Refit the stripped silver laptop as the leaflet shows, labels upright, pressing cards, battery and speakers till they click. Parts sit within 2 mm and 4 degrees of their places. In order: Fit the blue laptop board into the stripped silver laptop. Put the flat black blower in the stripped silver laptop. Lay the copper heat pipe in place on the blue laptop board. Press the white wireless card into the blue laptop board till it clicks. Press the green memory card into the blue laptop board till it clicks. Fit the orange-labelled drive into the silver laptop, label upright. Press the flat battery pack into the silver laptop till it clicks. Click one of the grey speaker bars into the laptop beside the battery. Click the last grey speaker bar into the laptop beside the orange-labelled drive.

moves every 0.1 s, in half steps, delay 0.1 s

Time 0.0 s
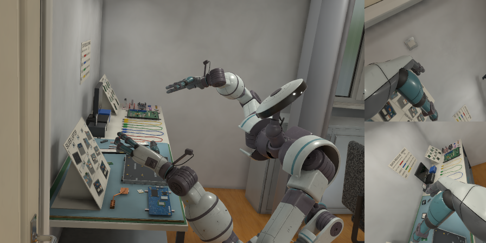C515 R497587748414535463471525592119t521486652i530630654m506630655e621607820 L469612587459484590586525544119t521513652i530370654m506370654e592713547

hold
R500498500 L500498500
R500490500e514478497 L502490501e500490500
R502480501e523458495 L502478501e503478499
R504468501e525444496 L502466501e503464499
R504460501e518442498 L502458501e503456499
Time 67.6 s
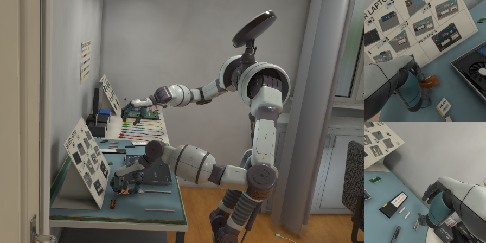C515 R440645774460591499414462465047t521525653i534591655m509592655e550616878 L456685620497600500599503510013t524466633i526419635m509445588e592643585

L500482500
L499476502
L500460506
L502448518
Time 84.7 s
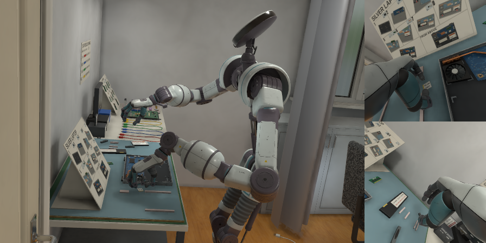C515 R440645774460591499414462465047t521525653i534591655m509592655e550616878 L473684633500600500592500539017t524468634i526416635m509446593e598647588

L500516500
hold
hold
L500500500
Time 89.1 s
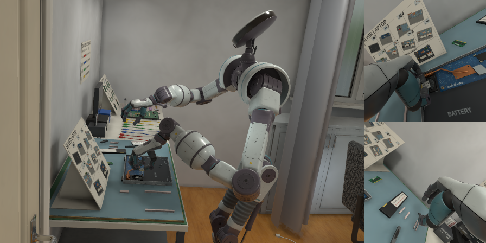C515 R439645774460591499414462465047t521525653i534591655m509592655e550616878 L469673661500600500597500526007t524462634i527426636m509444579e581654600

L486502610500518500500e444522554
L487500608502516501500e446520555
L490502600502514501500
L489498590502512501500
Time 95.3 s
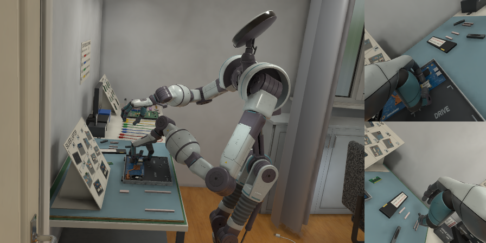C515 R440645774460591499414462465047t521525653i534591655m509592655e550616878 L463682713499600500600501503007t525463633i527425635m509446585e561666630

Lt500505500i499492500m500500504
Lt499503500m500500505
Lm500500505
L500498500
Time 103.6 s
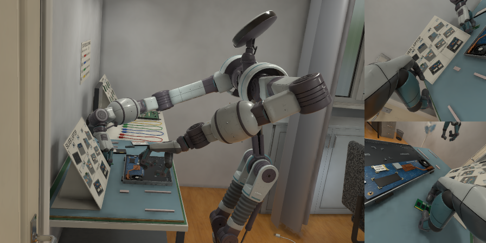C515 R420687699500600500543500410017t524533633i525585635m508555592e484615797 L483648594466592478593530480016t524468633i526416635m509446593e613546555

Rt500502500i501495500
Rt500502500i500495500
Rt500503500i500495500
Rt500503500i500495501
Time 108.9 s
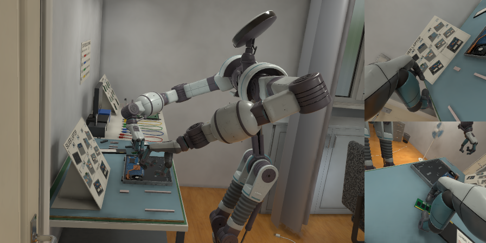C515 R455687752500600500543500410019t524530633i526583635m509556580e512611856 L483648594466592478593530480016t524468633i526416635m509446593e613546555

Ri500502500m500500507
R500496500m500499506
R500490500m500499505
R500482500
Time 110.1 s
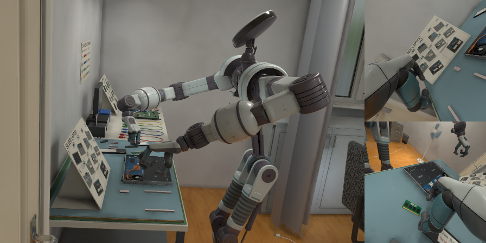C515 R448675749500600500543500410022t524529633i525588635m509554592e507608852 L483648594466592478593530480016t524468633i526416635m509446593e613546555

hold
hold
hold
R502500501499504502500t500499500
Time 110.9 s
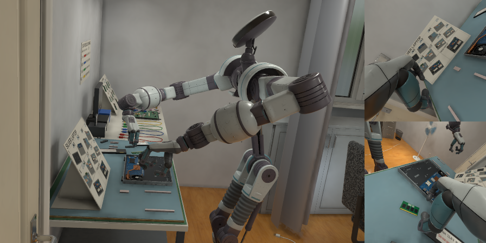C515 R448674749499600500533501406023t524528633i525588635m509554592e508607854 L482648594466592478593530480016t524468633i526416635m509446593e613546555

R514490507495556507500e552482557
R516492508495562509500
R514490507493564508500
R514492507493564508500
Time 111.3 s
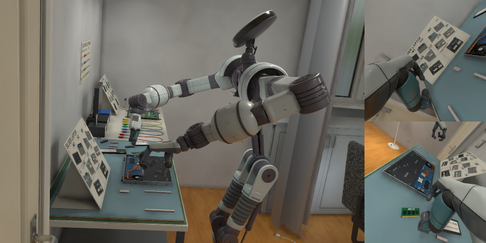C515 R451672750494600500495500400023t524528633i525588635m509554592e517604864 L483648594466592478593530480016t524468633i526416635m509446593e613546555

R514494507492562506500
R513494505492562506500
R513494505492564506500
R513496507492564504500
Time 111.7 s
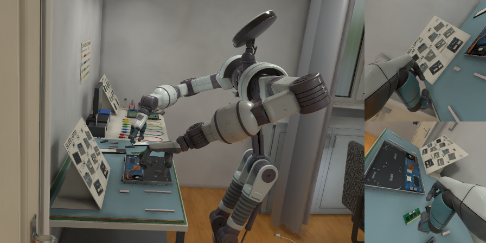C515 R453670751491600498453494412023t524528633i525588635m509554592e526603872 L483648594466592478593530480016t524468633i526416635m509446593e613546555

R513498507492564504500
R511498504492564504500
R511498504492564504500
R511498506493564502500
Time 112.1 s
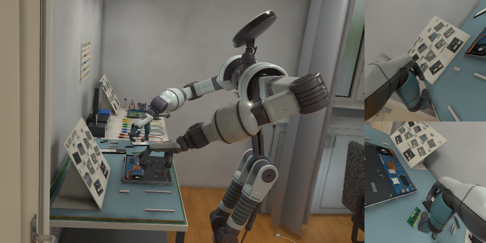C515 R455670752489599497420489441023t524528633i525588635m509554592e532609873 L483648594466592478593530480016t524468633i526416635m509446593e613546555

R513500507494564500500e504550476
R511502504494564498500e495554466
R511502504494564498500e491558459
R511502506496564499500e488564449
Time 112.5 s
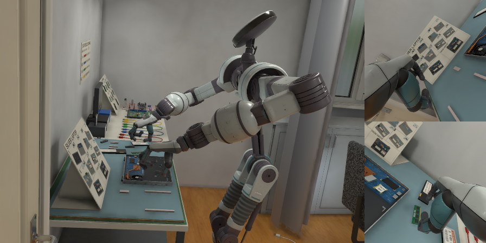C515 R458669753489599496403488480023t524528633i525588635m509554592e534618869 L483648594466592478593530480016t524468633i526416635m509446593e613546555

R513504507497564497500e486564444
R513506505498564495500e482566436
R511506504498564493500e481564429
R511508504498564493500e478564424
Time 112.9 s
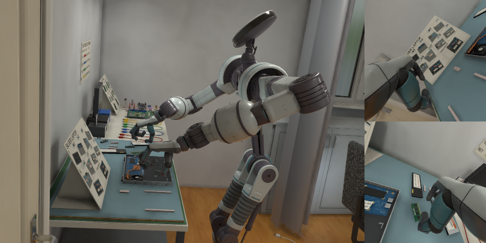C515 R460670755490599497403491524023t524528633i525588635m509554592e532630860 L483648594466592478593530480016t524468633i526416635m509446593e613546555

R511508506500562494500e480558425
R509508503502546494500
R506504502502528494500
R504504501503516497500
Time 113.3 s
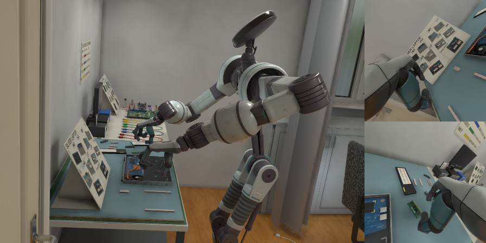C515 R462671756493600498418495557023t524528633i525588635m509554592e530641847 L482648594466592478593530480016t524468633i526416635m509446593e613546555

R504504501503512497500e486502486
R501500496501512498500e470478496
R500500494499512497500e440436513
R500500500501512498500e421402525
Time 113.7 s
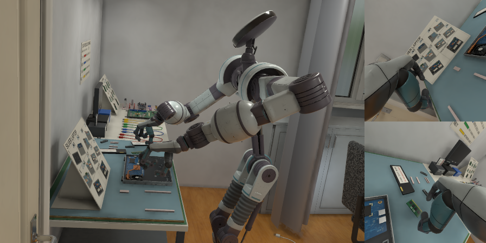C515 R462671755494600498423497564023t524528633i525588635m509554592e527641844 L483648594466592478593530480016t524468633i526416635m509446593e613546555

R502502507501514498500e429404521
R502502507499514496500e445428510
R504502501498516495500e447434500
R506504502499522496500e438422495
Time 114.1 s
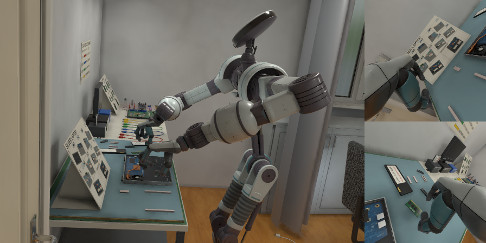C515 R463672756495600499429497571023t524528633i525588635m509554592e514624848 L482648594466592478593530480016t524468633i526416635m509446593e613546555

R505502504499526496500e436414488
R505502504500528494500e443422482
R506506502501528492500e452438479
R506504502500526494500e461450478
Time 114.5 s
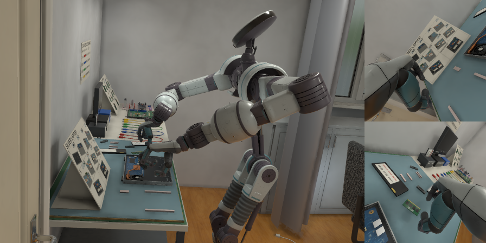C515 R464673757497600500443499582023t524528633i525588635m509554592e502609846 L483648594466592478593530480016t524468633i526416635m509446593e613546555

R506504502499520496500e474464484
R504502501501512496500
R502500501501506498500e492492493
R500500500
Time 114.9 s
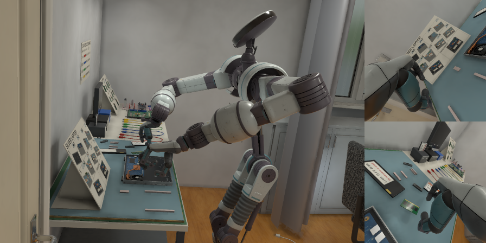C515 R465674757500600500454500589023t524528633i525588635m509554592e497602843 L483648594466592478593530480016t524468633i526416635m509446593e613546555

hold
hold
hold
R492506497
R484514492
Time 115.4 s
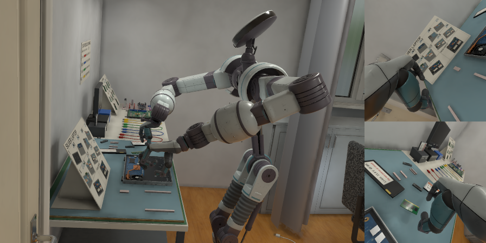C515 R465674757500600500454500589023t524528633i525588635m509554592e496601843 L483648594466592478593530480016t524468633i526416635m509446593e613546555

R473528486
R466538483500498500500
R467544486
R476540489500498500500e492510482
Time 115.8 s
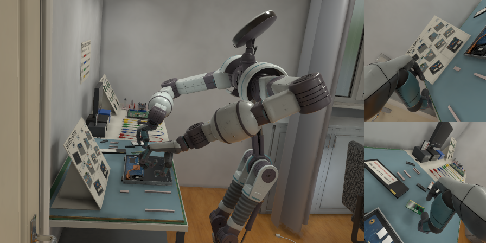C515 R461679755500600500454500589023t524528633i525588635m509554592e495604839 L483648594466592478593530480016t524468633i526416635m509446593e613546555

R487532495
R495522496
R500516500
R500512500
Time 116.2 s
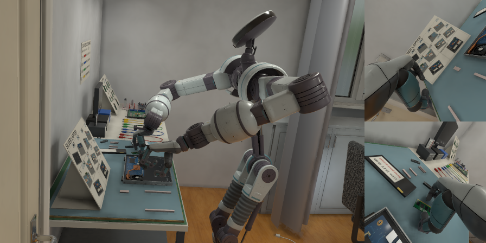C515 R457686754501600500453500588023t524528633i525588635m509554592e494606837 L482648594466592478593530480016t524468633i526416635m509446593e613546555

R500508500
hold
hold
hold
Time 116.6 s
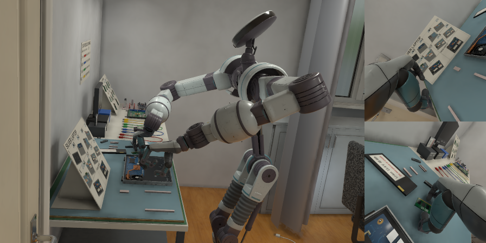C515 R457687754500600500453500588023t524528633i525588635m509554592e494607836 L483648594466592478593530480016t524468633i526416635m509446593e613546555

R500502500
R500504500
hold
Ri499501501
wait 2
Rt500504500i500497501
Rt500505500i501496501
Ri501495501
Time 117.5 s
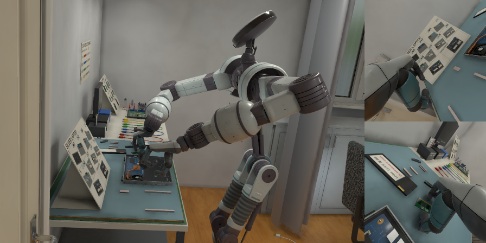C515 R457687754500600500453500588022t524529633i525588635m509554592e494607836 L483648594466592478593530480016t524468633i526416635m509446593e613546555

Rt500503500i501495500
Ri500495500
Ri500495500
Rt499502500i500495500
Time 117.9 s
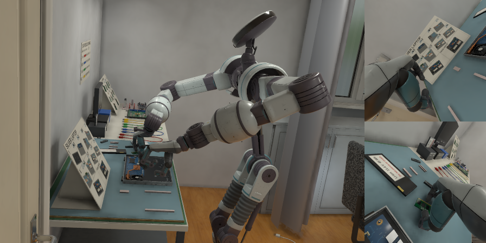C515 R457687754500600500453500588015t524534633i526583635m509554592e494607837 L483648594466592478593530480016t524468633i526416635m509446593e613546555

Rt500503500i501495501
Rt500503500i501495501
Rt500500499i500499499
Rt501504497i501495497m500500498
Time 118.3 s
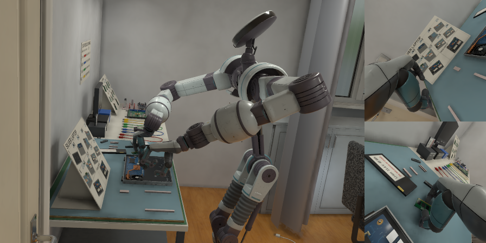C515 R457687754500600500453500588012t524535634i526579636m509554592e494607837 L483648594466592478593530480016t524468633i526416635m509446593e613546555

Rt501508496i501492496m500499496
Rt501509497
Rt501510497i502490497m500500496
Rm500500496
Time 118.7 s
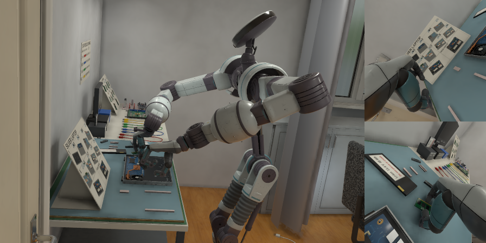C515 R457688754500600500453500588011t524535633i526579635m509554589e494607836 L483648594466592478593530480016t524468633i526416635m509446593e613546555

Rt501510496m500500496
Ri501490496m500500496
hold
R500498500m500500496
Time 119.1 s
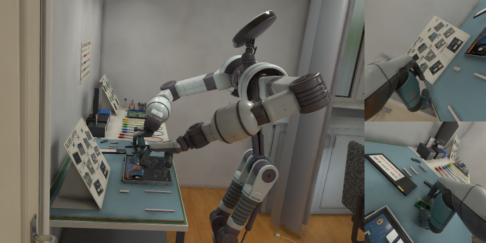C515 R457687754500600500453500588011t524535634i527579635m509554584e494607836 L483648594466592478593530480016t524468633i526416635m509446593e613546555

R500494500
R500490500
R500488500m500502498
R500484500
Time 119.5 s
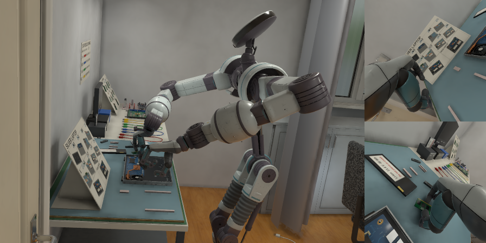C515 R457686754500600500453500588011t524535634i526579635m509554580e494606837 L482648594466592478593530480016t524468633i526416635m509446593e613546555

R501476498
R501460498500494500500e495476507
R500448494500486500500e492466510
R496442482500474500500e489462507
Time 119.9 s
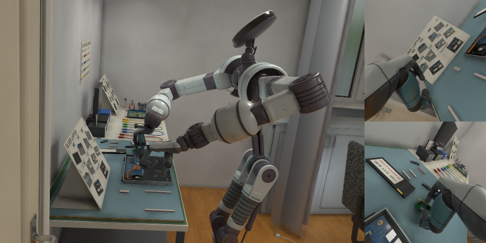C515 R457682753500600500452500588012t524535634i526579635m509556579e494604838 L483648594466592478593530480016t524468633i526416635m509446593e613546555

R498450465500464500500e487466500
R494464451500454500500e484468492
R494480440500450500500e483474488
R494496439500448500500e486482486
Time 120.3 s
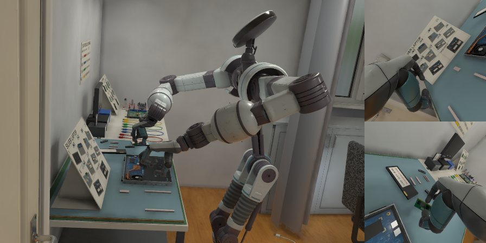C515 R456671747499600500433500574012t524535634i526579635m509556578e491597838 L483647594466591478593530480016t524468633i526416635m509446593e613546555

R494498439500446500500e489482490
R494500440500446500500e490480492
R496500441500446500500e491482495
R494500440497446501500e493484495
